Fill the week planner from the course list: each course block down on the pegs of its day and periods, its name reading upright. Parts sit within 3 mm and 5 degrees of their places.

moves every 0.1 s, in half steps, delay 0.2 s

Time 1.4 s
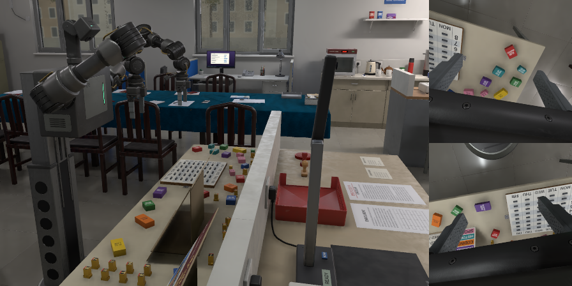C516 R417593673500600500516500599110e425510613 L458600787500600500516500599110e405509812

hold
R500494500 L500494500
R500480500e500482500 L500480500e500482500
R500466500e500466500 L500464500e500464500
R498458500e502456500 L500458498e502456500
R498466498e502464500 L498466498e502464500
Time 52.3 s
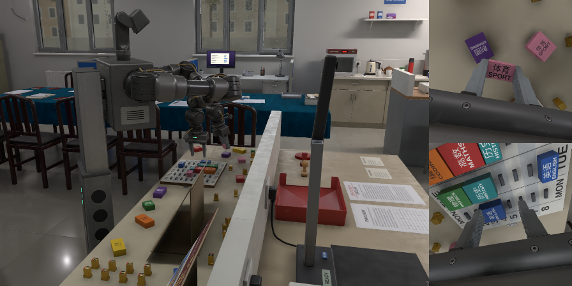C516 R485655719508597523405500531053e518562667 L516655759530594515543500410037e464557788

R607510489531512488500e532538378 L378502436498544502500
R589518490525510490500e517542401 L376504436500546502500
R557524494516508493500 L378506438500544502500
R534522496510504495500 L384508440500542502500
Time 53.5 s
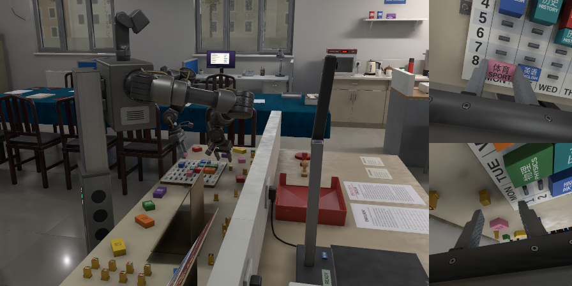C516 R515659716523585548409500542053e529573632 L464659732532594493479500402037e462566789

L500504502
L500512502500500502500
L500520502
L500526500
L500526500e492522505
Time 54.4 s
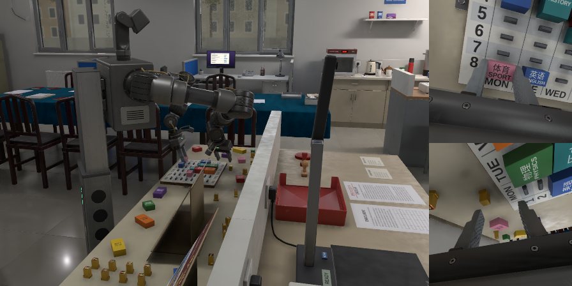C516 R515659716522585548409500542053e529573632 L464666733531595493479500402037e460571791

L500506500500500500510
L500504500500500500509
hold
hold
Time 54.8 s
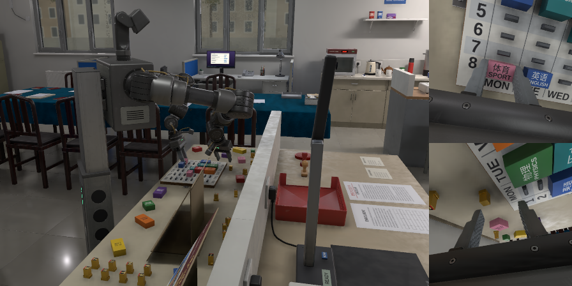C516 R515659716522585548409500542053e529573632 L464668732531595493479500402037e459574792

R500498502 L500498500
R499494508 L500490500
R501486516 L500480500
R502482532 L500464500
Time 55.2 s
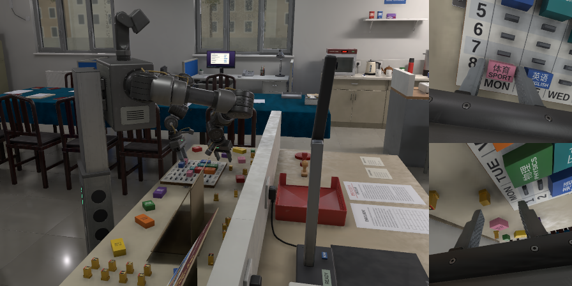C516 R515659716522585548409500542053e529573632 L464668733531595493479500402046e459574792

R503482548500502500500 L500452504500498500500
R504488568 L504452528502490502500
R505492582e483494575 L510462559501482508508
R506496591e479494581 L516478593501470514500
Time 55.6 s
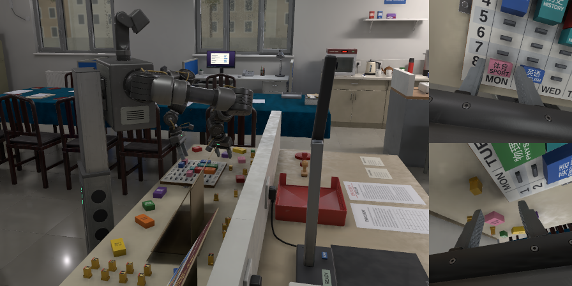C516 R515656723523585548410500543053e528571638 L464660733531595493480500402046e461568791

R506498597e473498582 L520488616501462516500
R506498599e469502580 L522496628499458518500
R506498597e465504578 L524498628499458518500
R506500595e461506576 L524500628497456518500
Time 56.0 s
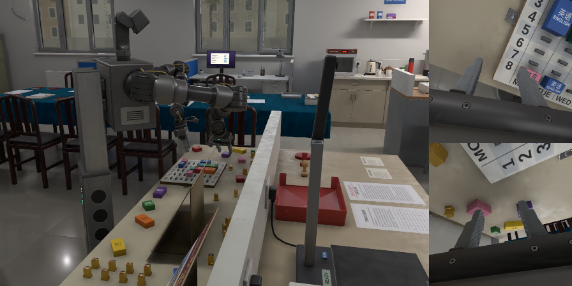C516 R517656741523585547410500543053e524571653 L467656752523597500501500400054e453558803

R506500593e455506577 L524500626497456518500
R506504585e453508571 L524502624495456518500
R505508576e454508563 L522504620495458516500
R504514558 L519510603495464514500
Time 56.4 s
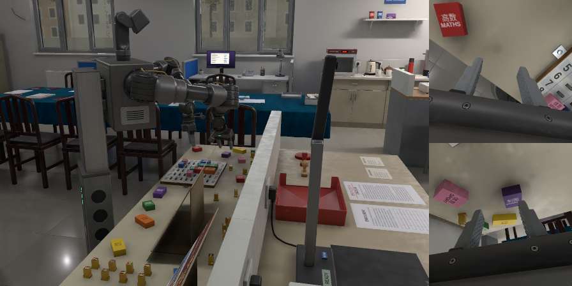C516 R518655760523585548410500543053e516572669 L472656776511599503530500405054e438553816

R503514546 L515516583495472510500
R504514528 L510518557497480508500
R501512516 L506516534500488504500
R502508506 L505510516500494502500
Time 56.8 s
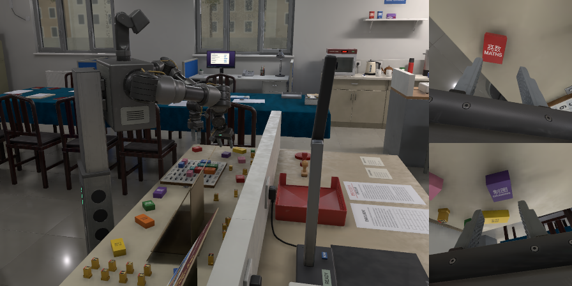C516 R519658771523585547410500543053e508574680 L476659796502600500551499414054e432553820

R500502502
hold
hold
hold
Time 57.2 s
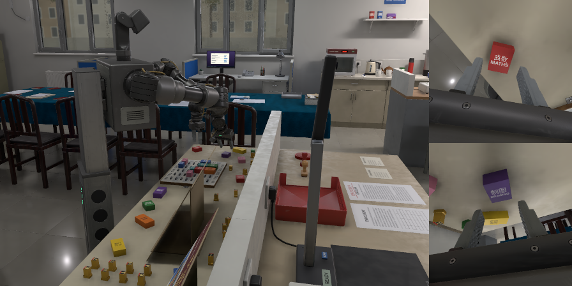C516 R519660773523585548410500543053e505576682 L477660799500600500555500416054e432555820

R500508502
R498520502
R496532502
R498536500
R500536500
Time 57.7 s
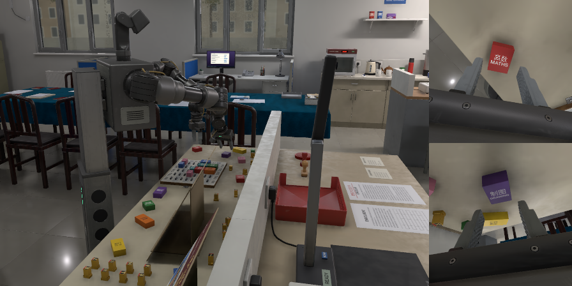C516 R519661773523585548410500543053e505577683 L477660799500600500554500416054e432555820

R500532498
R500524498
R500516500
hold
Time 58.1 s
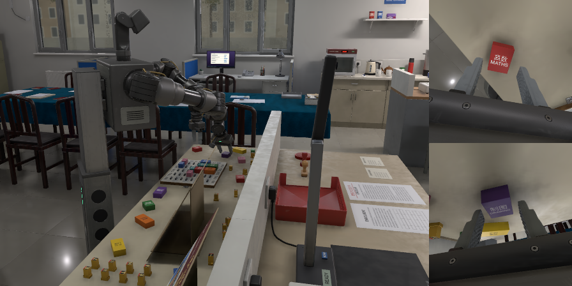C516 R519668773523585548410500543053e502582684 L477660799500600500554500416054e432555820

R500502500500500500474
hold
hold
hold
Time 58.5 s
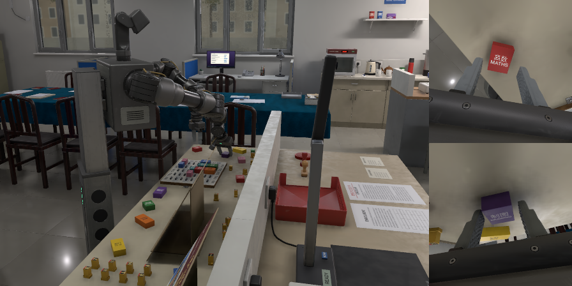C516 R519670773523585548410500543053e501583684 L477660799500600500554500416054e432555820

R500500500
hold
R500498500
R500490500
R500476500
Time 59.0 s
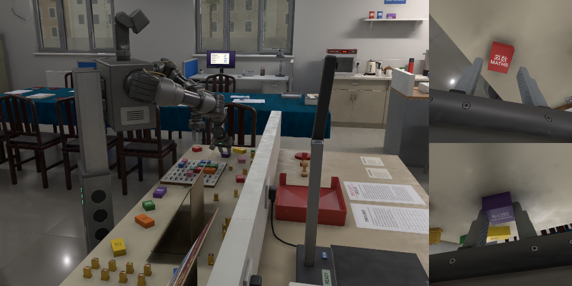C516 R519670773523585548410500543037e501583684 L477660799500600500554500416054e432555820

R500454500e518464493
R496440494500498500500e527452490
R488440471500484500500
R476454442500468500500
